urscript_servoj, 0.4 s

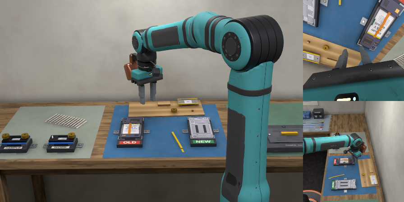R joints 0 -4 111 0 73 -8, 606 5 94, 0 1 -100, -14 99 1, 36. Camera -651 640 696, 81 -42 -40, -47 -88 -2
servoj([-0.0066, -0.0664, 1.9328, 0.0066, 1.2766, -0.1369])
rq_move(171)

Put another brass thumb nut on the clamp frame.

servoj([0.1899, -0.0159, 1.9485, -0.0025, 1.2071, -0.8814])
